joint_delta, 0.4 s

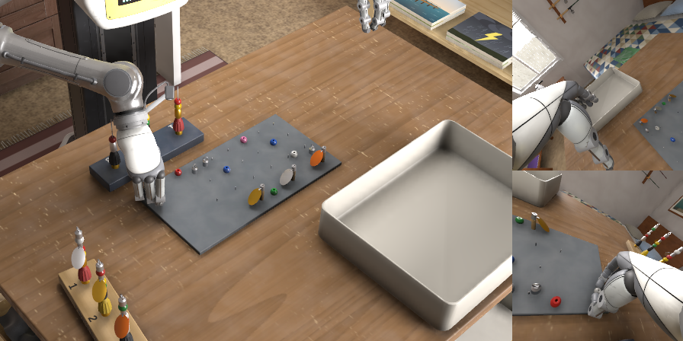R joints 91 73 -91 106 -117 61 -99, 646 -274 12, 4 6 -100, 96 -29 2, 2, tips 18 37 122, 19 65 123, 7 47 79, -10 44 71. L joints 99 54 -56 100 77 -98 65, 678 135 323, 0 0 -100, -100 0 0, 104, tips 9 10 133, 25 -112 135, 6 -113 135, -11 -113 131. Torso joints 570. Camera 1686 -809 1203, -58 43 -69, 56 83 5

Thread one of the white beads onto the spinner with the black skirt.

R542525497502551502447498t500502499i500497499m500500496r500501496 L500500500501500500501500
